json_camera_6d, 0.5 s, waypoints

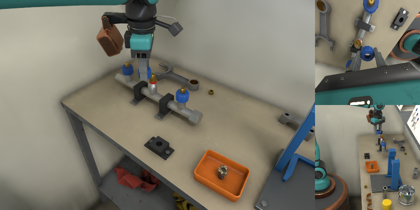R -36 -94 605, 0 75 66, -7 66 -75, 36. Camera 478, -1 -75 -66
{"arm": {"position": [-0.036, -0.094, 0.605], "rotation": [0.998, 0.042, -0.053, -0.068, 0.660, -0.748], "gripper": 0.036}}

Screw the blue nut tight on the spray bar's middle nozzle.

{"arm": {"position": [-0.014, -0.095, 0.641], "rotation": [0.998, -0.046, 0.039, 0.060, 0.663, -0.746], "gripper": 0.000}}
